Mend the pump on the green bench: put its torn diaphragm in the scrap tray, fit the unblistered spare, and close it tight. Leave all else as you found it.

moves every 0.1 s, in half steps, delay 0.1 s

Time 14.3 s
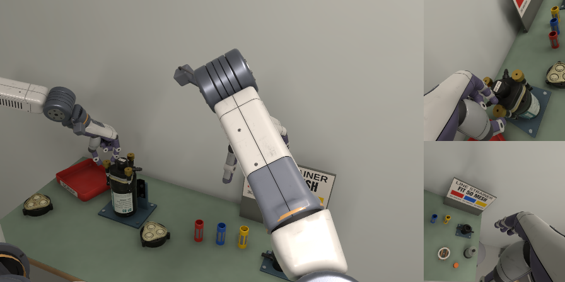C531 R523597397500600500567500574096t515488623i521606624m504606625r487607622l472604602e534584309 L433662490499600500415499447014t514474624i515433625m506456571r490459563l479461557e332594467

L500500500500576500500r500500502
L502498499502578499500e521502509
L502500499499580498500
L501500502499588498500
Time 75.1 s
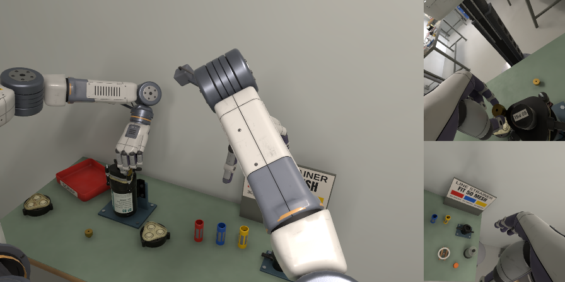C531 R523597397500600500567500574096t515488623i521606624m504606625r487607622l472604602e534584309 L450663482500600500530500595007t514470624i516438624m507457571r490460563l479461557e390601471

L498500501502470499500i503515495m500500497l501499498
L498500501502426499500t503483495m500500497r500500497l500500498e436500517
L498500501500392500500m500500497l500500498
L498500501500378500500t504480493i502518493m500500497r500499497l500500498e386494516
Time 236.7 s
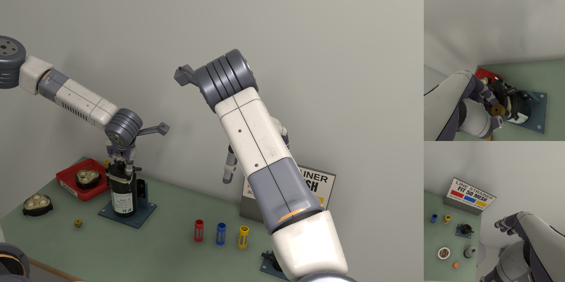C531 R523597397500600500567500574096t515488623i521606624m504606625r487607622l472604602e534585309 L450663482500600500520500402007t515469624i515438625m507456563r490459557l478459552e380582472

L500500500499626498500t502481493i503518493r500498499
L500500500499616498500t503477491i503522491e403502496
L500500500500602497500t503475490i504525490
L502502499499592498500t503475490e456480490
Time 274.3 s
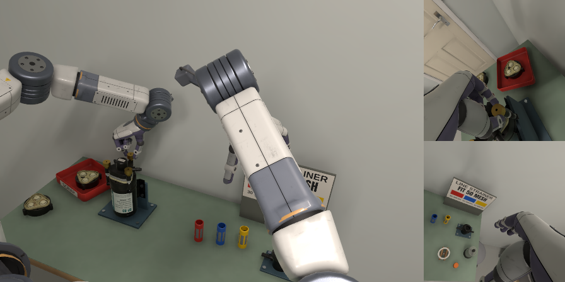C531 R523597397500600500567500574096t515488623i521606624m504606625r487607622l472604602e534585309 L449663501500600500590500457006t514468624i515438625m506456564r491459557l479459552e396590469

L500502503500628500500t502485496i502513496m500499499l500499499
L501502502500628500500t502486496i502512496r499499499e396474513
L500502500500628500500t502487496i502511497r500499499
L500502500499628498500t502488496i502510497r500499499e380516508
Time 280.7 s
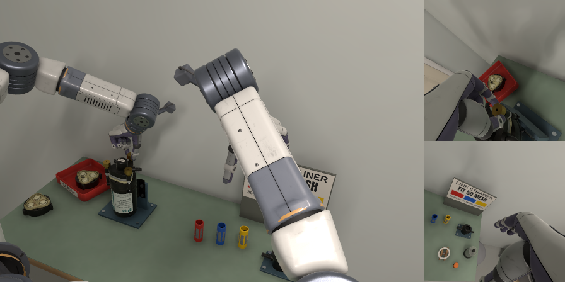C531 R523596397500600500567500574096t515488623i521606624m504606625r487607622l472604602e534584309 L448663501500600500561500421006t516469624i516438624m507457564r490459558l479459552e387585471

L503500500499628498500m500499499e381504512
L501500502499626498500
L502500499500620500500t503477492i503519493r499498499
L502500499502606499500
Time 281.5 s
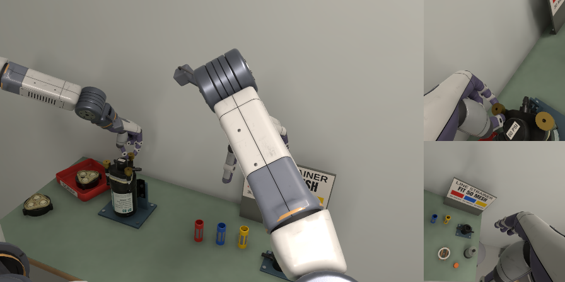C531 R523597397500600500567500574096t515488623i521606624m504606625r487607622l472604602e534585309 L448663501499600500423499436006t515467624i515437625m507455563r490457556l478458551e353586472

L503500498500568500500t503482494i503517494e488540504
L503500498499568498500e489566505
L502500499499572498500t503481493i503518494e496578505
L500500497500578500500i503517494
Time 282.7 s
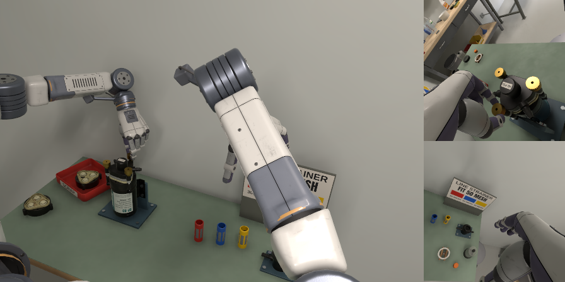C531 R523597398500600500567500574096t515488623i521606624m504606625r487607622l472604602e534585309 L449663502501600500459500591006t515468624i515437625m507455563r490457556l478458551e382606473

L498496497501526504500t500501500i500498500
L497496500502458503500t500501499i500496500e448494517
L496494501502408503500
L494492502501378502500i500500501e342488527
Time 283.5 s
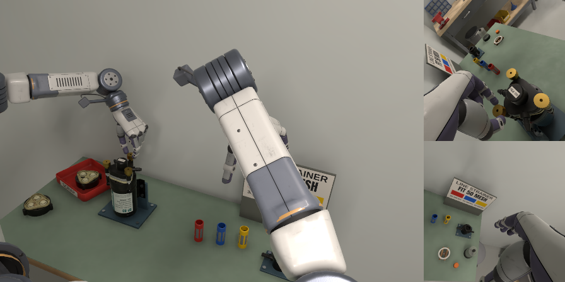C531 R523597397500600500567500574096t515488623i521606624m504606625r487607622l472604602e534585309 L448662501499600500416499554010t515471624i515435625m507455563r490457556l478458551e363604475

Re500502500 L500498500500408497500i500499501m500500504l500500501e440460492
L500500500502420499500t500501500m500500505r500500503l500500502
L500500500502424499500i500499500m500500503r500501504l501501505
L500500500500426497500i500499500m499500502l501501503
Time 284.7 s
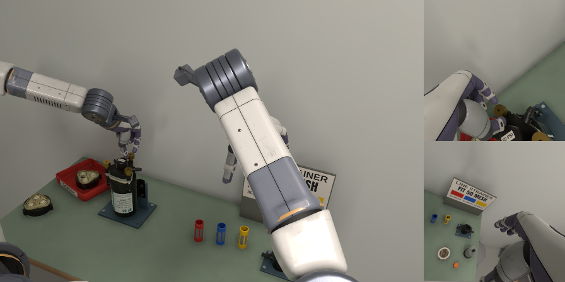C531 R523597397500600500567500574096t515488623i521606624m504606625r487607622l472604602e534585309 L448662501500600499463499407012t515472624i516433625m506457572r490459565l478460559e358590474

L502500499501372502500
L499502498500372500500
L499506498498372501500e604524484
L499506498498374501500
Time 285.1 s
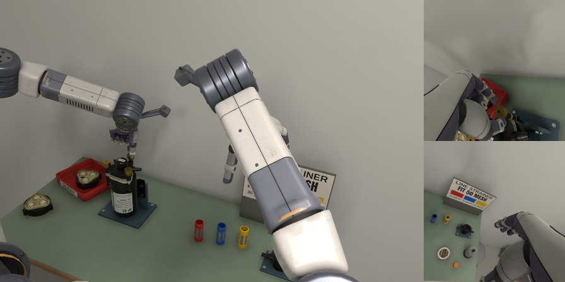C531 R523597397500600500567500574096t515488623i521606624m504606625r487607622l472604602e534584309 L449661502501600501546500411013t515473624i516433625m506457574r490460566l479461560e380591473

L500508497497374502500e599520473
L499510496498372501500e591514469
L502506499500384500500t500496500i499504500e583504468
L500504500500428500500
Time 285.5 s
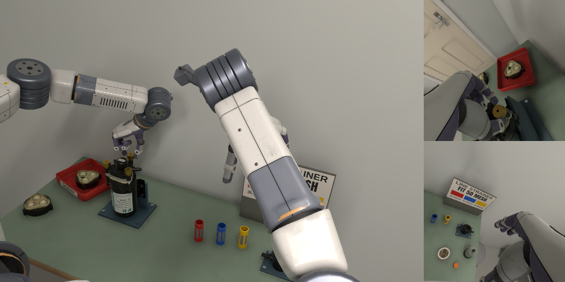C531 R523597397500600500567500574096t515488623i521606624m504606625r487607622l472604602e534584309 L448663501500600500597500477013t515473624i516433625m506457574r490460566l479461560e398595469

L500500503500474500500t500496500i500504500
Lt501489497i502511497m500500499r500500499l500500499
Lt503477492i504523491m500500497r500500497l500500497
Lt504470487i506529487l501500497
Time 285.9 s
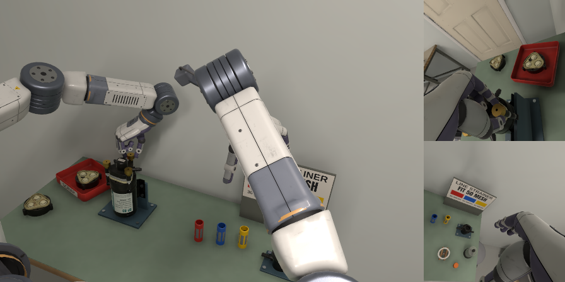C531 R523597397500600500567500574096t515488623i521606624m504606625r487607622l472604602e534585309 L449663501500600500600500509008t515470624i515437625m506457574r490460566l479461560e405596466

L500500500t503473489i504525489m500500497r500500497l501499497
Lt502475491i504523491m500500497r500500497l501499497
L498500501500530500500t503477492i502522491m500500497
L498500504500576500500t506480493i499520492m500500497r500500497l500500498e463462514
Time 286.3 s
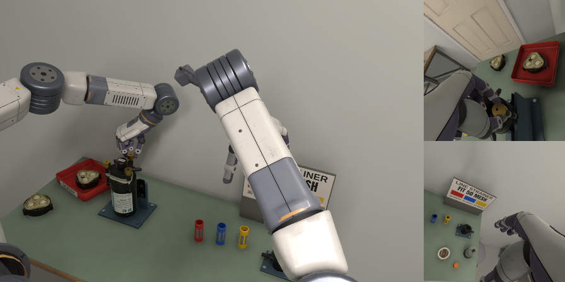C531 R523597397500600500567500574096t515488623i521606624m504606625r487607622l472604602e534585309 L449663501500600500600500508005t512468623i520439625m506457570r490460562l479460556e405596466

L500500500500614500500t506483495i503515495m500500497l500500498
L499500498500626500500t505486496i502512496m500500497r500499497l500500498
L498500501500628500500t504488497i502510497m500500497l500499498e416456521
L500500503499626498500t502490497i501509497m500499498
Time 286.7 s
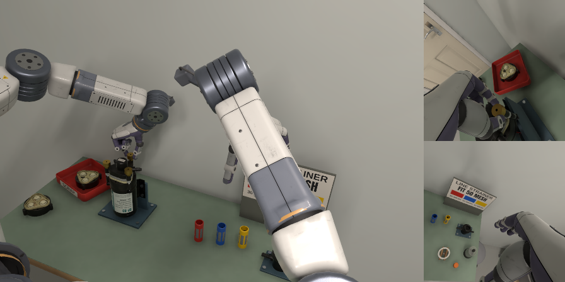C531 R523597397500600500567500574096t515488623i521606624m504606625r487607622l472604602e534585309 L448663501500600500585500447007t515469624i516438625m506457566r490460558l479460553e395588469

L501502502500626500500m500499498r500499499l500499499e402466514
L502502499500626500500t501488496m500499499l500499499e386496516
L502500499500626500500t501484495i502512496m500499499r500499499
L500500500499626498500t501481494i503518494r499499499
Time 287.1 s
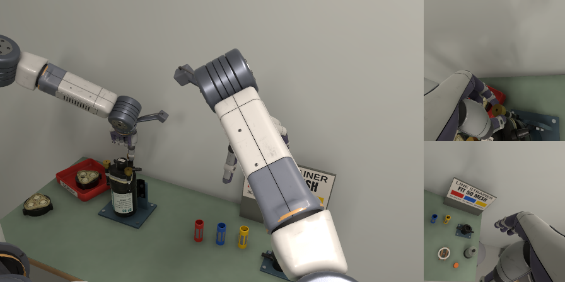C531 R523596397500600500567500574096t515488623i521606624m504606625r487607622l472604602e534585309 L448663501499600500515500401008t516469624i515438625m506456563r490459557l478459551e376583473

L502500499499618498500t502478492i504522491r499498499
L502500499499600498500t502477492i504523491e429506494
L502500499500588500500t502478492
L502500499500582500500t502479493i504522492
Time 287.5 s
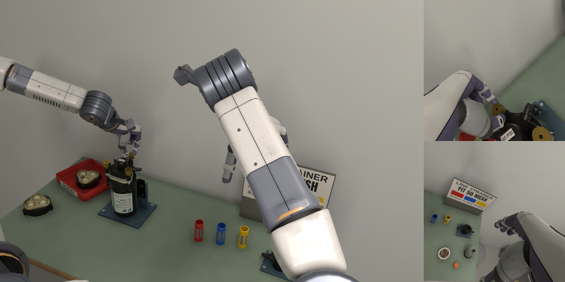C531 R523597398500600500567500574096t515488623i521606624m504606625r487607622l472604602e534585309 L448663501499600500441499419007t516468624i515437625m506455563r490457556l478458551e356586473

L502500499499574498500t502480493i504520492
L502500499499568498500t502482494i503519493
L502500499499566498500t502485495i502516494e488546504
L502500499502570499500i502515495e492570506
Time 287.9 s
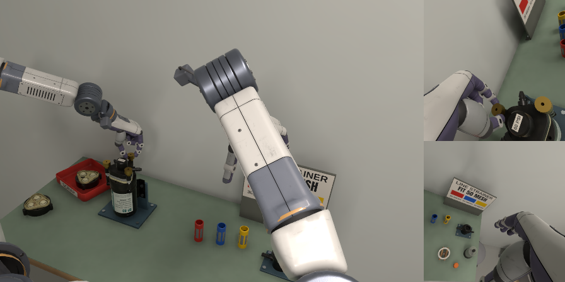C531 R523597397500600500567500574096t515488623i521606624m504606625r487607622l472604602e534585309 L449663501500600500409499459007t515468624i516437625m506455563r490457556l478458551e351587472

L502500499500574500500t503485495e500580507
L499500498500578500500
L499500498500586500500t502484495i502516495
L500500497500600500500t502483494i503517494
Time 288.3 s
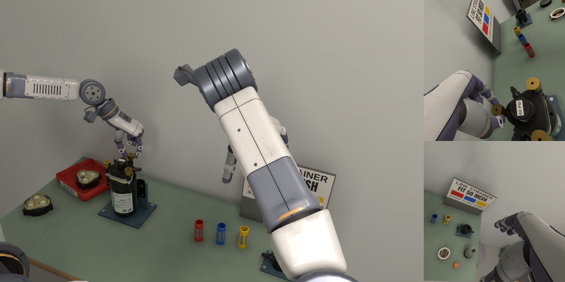C531 R523597397500600500567500574096t515488623i521606624m504606625r487607622l472604602e534585309 L449663502499600500400499506007t515468624i515437625m506455563r490457556l478458551e352600473

L500500497500612500500i503518494
L500502497500622500500e626518500
L499502498500626500500i503517494
L499500498500630500500
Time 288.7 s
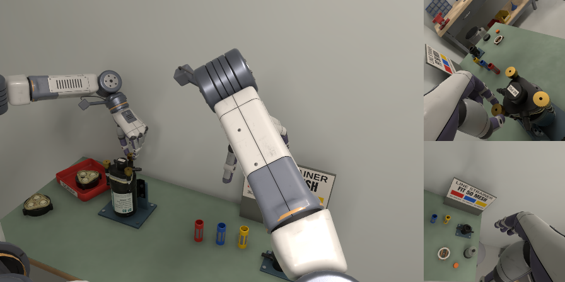C531 R523597397500600500567500574096t515488623i521606624m504606625r487607622l472604602e534584309 L449663501500600500422500563007t515468624i515438625m506455563r490457556l478458551e369606474

L499500498501610502500t502490497i502510497
L500498497500562503500t500498500i500502500
L499496498502504503500t500501500i500498500e507490500
L497496502502440503500t499501499i499496500e419490521
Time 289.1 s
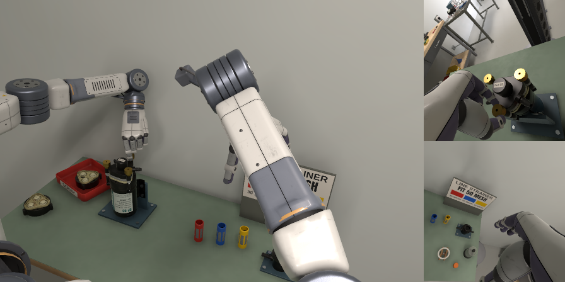C531 R524597397500600500567500574096t515488623i521606624m504606625r487607622l472604602e534584309 L449663501501600499491501600009t516471624i516438625m506455563r490457556l478458551e394607470

L497494502502398503500t499500499
L497492502500376500500
L498490501502374499500e345486511
L499492498502378499500m500500501r500501501l500500501e364476499
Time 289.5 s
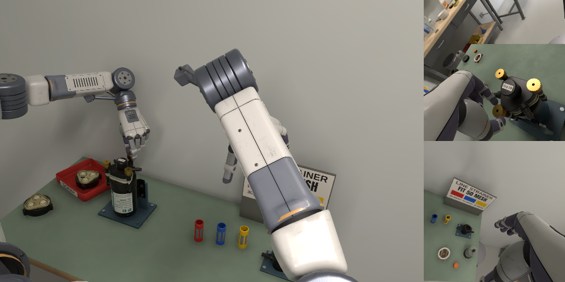C531 R523597397500600500567500574096t515488623i521606624m504606625r487607622l472604602e534585309 L449663501499600500440499580012t515472624i515435625m506455563r490457556l478458551e374606474

L502494499502384499500m500501505r500502504l500502504e395470494
L502496499500398497500t500501501m500501504r500501503l500501503e421464493
L501496502500414497500i500499501m500501507r500501506l501502505
L500498500500422497500i500499500l501500503
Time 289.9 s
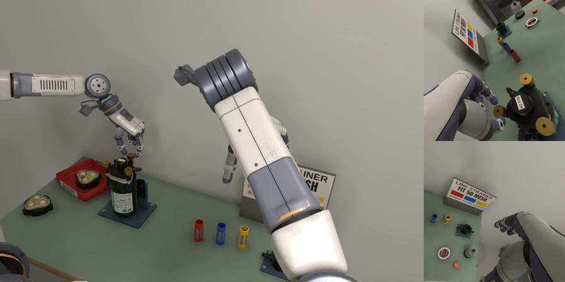C531 R523596397500600500567500574096t515488623i521606624m504606625r487607622l472604602e534584309 L449662501499600500401499516012t515472624i515434625m507456566r490458559l478460554e353600474

L500500500502424499500m500499504r500500503l500499503e478464494
L500500500502426499500m500500502r500500502l500500502
L502500499500428500500m500500502r500500502e506462498
L503498500500426500500m500500502
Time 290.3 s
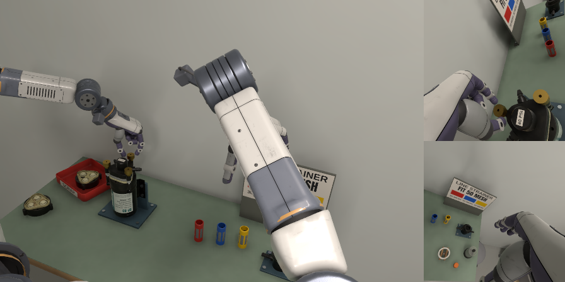C531 R523597397500600500567500574096t515488623i521606624m504606625r487607622l472604602e534585309 L448662501499600500406500465014t514473624i515433625m507456571r490459564l478460558e349594472

L501498502500418500500m500500502l501500501
L500500503500412500500r500501501l501500501
L501500502500402500500e557494508
L501500502500390500500
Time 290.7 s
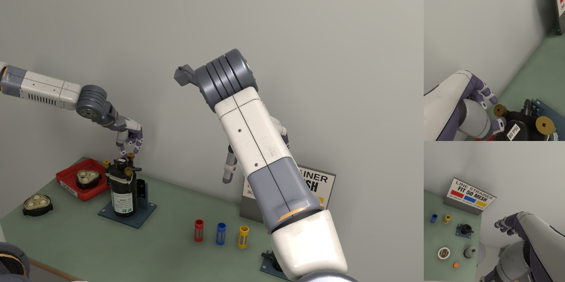C531 R523597397500600500567500574096t515488623i521606624m504606625r487607622l472604602e534585309 L448661501499600500437499422013t514473624i515433625m507457574r490459565l479460559e353590473

L503500500500378500500t501501500e600494505
L500500500501374502500
L500500500501372502500e619508494
L500504500500372503500
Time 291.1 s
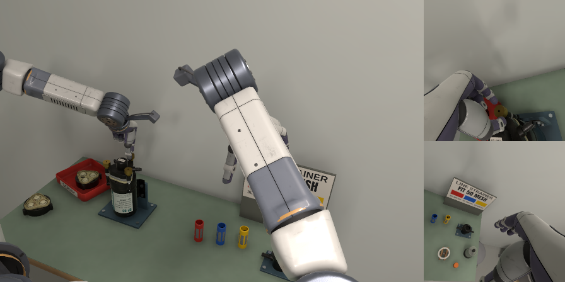C531 R523597397500600500567500574096t515488623i521606624m504606625r487607622l472604602e534585309 L449661502501600500511500401014t515473624i515433625m507457574r490460566l479461559e371590474

L500506500498372501500e606528483
L499508498498372501500
L499508496498372501500e595514471
L499508496498372501500e590510467
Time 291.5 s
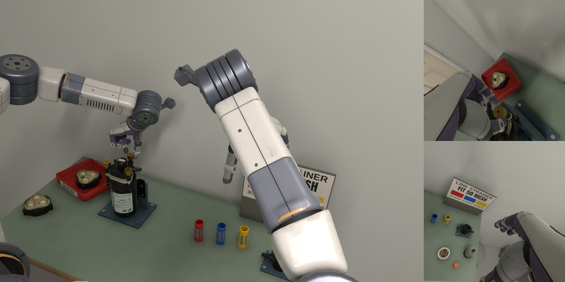C531 R523597397500600500567500574096t515488623i521606624m504606625r487607622l472604602e534585309 L448662502501600500582500443014t515473624i515433625m507457574r490460566l479461559e391595471

L502504499500398500500t500495500i500504500e571504471
L500504500500444500500
Li500504500
Lt501493498i501506498
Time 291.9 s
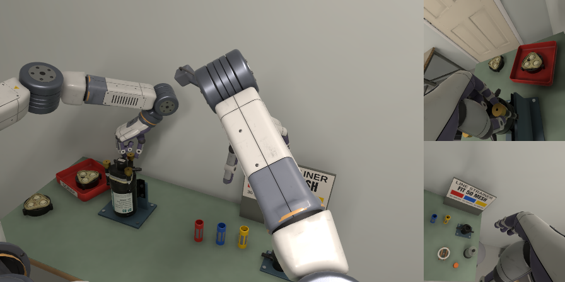C531 R523597397500600500567500574096t515488623i521606624m504606625r487607622l472604602e534585309 L449663501500600500600500508010t515470625i515435625m507457574r490460566l479461559e404596466

Lt502480493i503518493m500500497r500500497l500500498
Lt503471488i505526489
Lt503471488m500500497r500500497l501500497
L498500501500506500500t503471487i505526488m500500497r500500497
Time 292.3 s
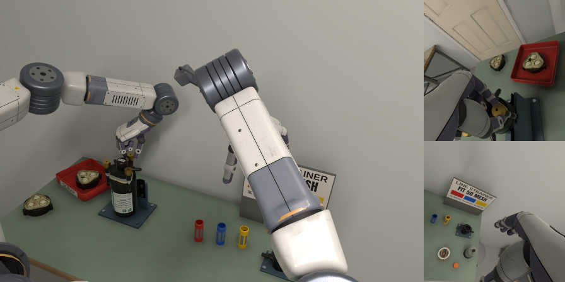C531 R523597397500600500567500574096t515488623i521606624m504606625r487607622l472604602e534585309 L449663501500600500600500508006t515468624i515438624m507457572r490460564l478460558e404596466

L498500501500544500500t503472488i505525489m500500497l501499498
L498500501500588500500t503474489i504524490m500500497r500500497l500500498
L498500501500618500500t503475490i504522491m500500497l500500498e432452522
L497500502500626500500t505477491m500500497r500499497l500500498
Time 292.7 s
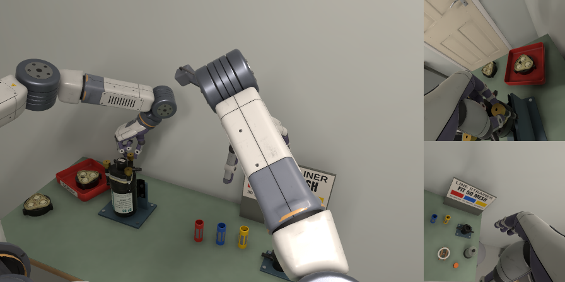C531 R523597397500600500567500574096t515488623i521606624m504606625r487607622l472604602e534585309 L449663501500600500598500481005t514468624i519438625m507456568r490460561l479460555e400593468

L500500503500626500500t511473489i496524488m500500497l500499498e411456520
L500500500500628500500t511473489i502523490r500499498l500499498
L500498500500628500500t509475490i502520491m500499498r500499498l500499498e397474515
L500500500499626498500t508476491i501519492
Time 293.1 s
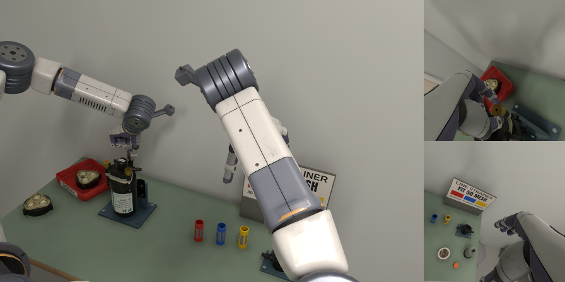C531 R523597397500600500567500574096t515488623i521606624m504606625r487607622l472604602e534585309 L448664501500600500550500413006t513468624i518439624m507456564r490459558l478459552e384585472

L502500499499626498500t504478492i503517494r500499499l500499499
L503500500499624498500t502479493r500498499
L504500499502612499500t501480493
L503500498500596497500t501481493
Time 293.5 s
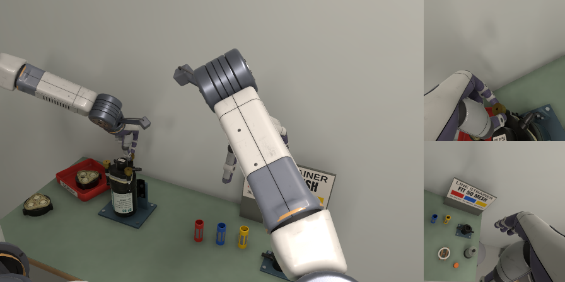C531 R523597397500600500567500574096t515488623i521606624m504606625r487607622l472604602e534585309 L448664501499600499467499406007t518468624i515437625m507455563r490458556l478458551e362585473

L503500498499586498500t501482494i503517494
L502500499499580498500
L503500498500574500500
L503500498502570499500e486528501
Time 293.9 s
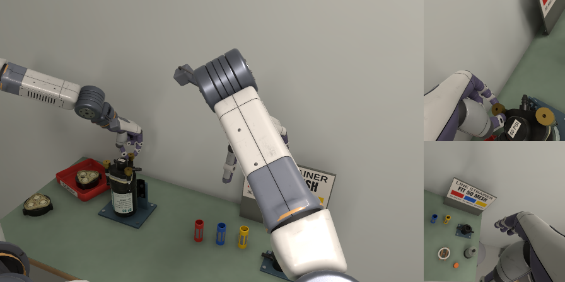C531 R523597398500600500567500574096t515488623i521606624m504606625r487607622l472604602e534585309 L448663502499600500419499442007t517468624i515437625m507455563r490457556l478458551e352587472

L503500498500570500500e487552502
L500500497500574500500e496568505
L500500497500576500500t502481493
L500500497500580500500
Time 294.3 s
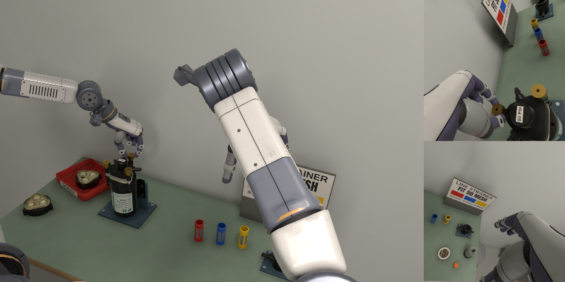C531 R523596397500600500567500574096t515488623i521606624m504606625r487607622l472604602e534585309 L449663502499600500401500485007t516468624i515438625m507455563r490457556l478458551e350595473

L500500497500592500500t502480493i503518493
L500500497498606501500t502479492i503520492
L500500497498618501500e611522504
L500500497500624500500
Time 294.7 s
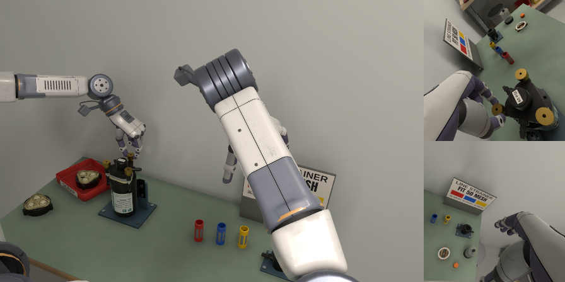C531 R523597397500600500567500574096t515488623i521606624m504606625r487607622l472604602e534585309 L449663502500600501410499545007t516468624i515437625m507455563r490457556l478458551e360604474

L499500496500628500500t503478492i504521492
L498500497500626500500t502480493i503519493
L498498497500592503500t501491497i502509497
L498498497500544503500t500500499i500499500
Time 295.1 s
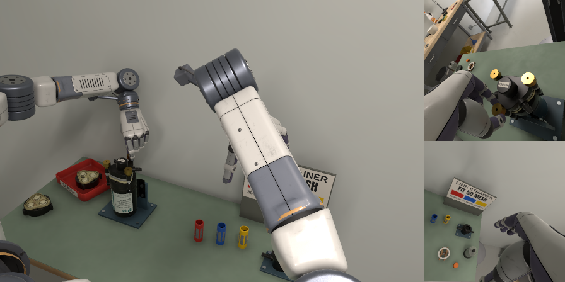C531 R523597398500600500567500574096t515488623i521606624m504606625r487607622l472604602e534584309 L449664502502600500473500596007t516468624i515438625m507455563r490457556l478458551e387606472

L497496500502476503500t500501500i500497500e467490509
L496494501502420503500
L494492502501384502500e345486531
L497492502501372502500i500501500e338486518
